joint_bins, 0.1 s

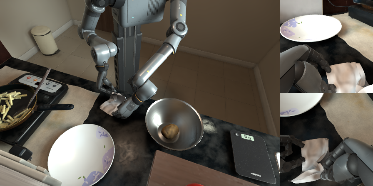R joints -31 19 -5 140 11 -89 113, 366 -297 923, 39 55 -74, 0 -80 -59, 0, tips 14 40 125, 24 53 126, 6 44 66, -13 42 59. L joints 67 -10 -79 44 98 -36 8, 460 -312 873, -50 -27 -82, -59 80 9, 15, tips 18 -24 123, 25 -68 125, 6 -44 75, -13 -40 66. Torso joints 751. Camera 883 -446 1577, -53 33 -78, 45 89 7

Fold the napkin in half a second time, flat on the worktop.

131 127 132 126 133 124 129 0 128 128 128 128 128 128 128 128 128 128 128 128 128 128 128 128 128 128 128 38 128 127 128 128 128 128 128 128 128 128 128 128 128
